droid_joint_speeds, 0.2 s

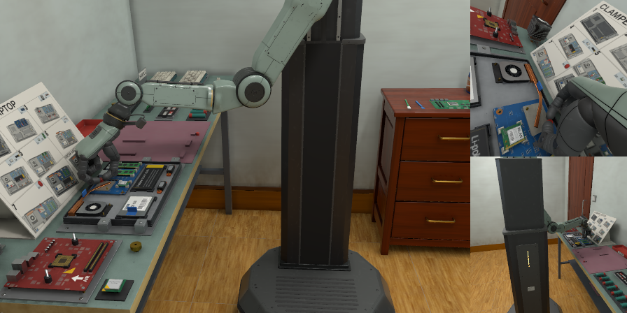R joints 74 27 72 15 -65 -25, 324 -624 21, 0 0 -100, 62 -78 0, 0, tips 23 41 128, 25 66 131, 8 54 76, -13 52 68. Torso joints 671. Base. Camera 1442 -106 618, -90 -11 -41, -11 99 -4

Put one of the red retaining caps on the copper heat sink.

[0.00, 0.00, 0.00, 0.00, 0.00, 0.00, 0.99, 0.000, -0.015, 0.005, 0.000, 0.015, 0.005, 0.000, 0.000, 0.000, 0.000, 0.000, 0.000, 0.000, 0.000, 0.000, 0.00]
